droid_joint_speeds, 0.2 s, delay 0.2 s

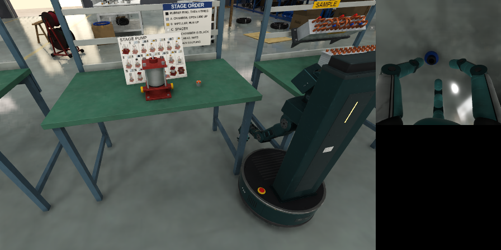R joints -1 29 53 -10 -47 -164, 583 -9 57, -7 0 -100, -98 19 7, 57, tips 0 -43 152, 30 17 153, -29 16 153. Torso joints 11. Base. Camera -656 761 1328, 78 -14 -62, -20 -98 -3

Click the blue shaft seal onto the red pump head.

[0.03, 0.02, -0.12, 0.02, 0.24, -0.04, 0.91, 0.000, 0.054, -0.025, -0.098, -0.058, -0.050, 0.102, -0.059, -0.050, 0.000, 0.000, 0.000, 0.00]
